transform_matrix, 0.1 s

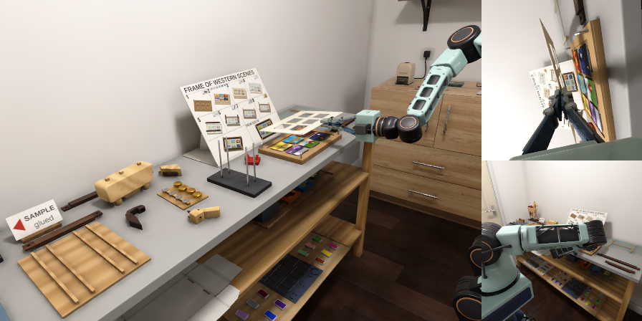R 671 73 97, 100 1 -9, -9 0 -100, 1. Base. Camera 126 1099 477, 63 -65 -41, -74 -67 -6
matrix: 0.013 -0.091 0.996 0.671 -1.000 -0.003 0.013 0.073 0.002 -0.996 -0.091 0.097; gripper: 0.001
base: 0.000 0.000 0.000

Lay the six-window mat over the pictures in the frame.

matrix: 0.016 -0.091 0.996 0.659 -1.000 -0.003 0.015 0.093 0.002 -0.996 -0.091 0.082; gripper: 0.000
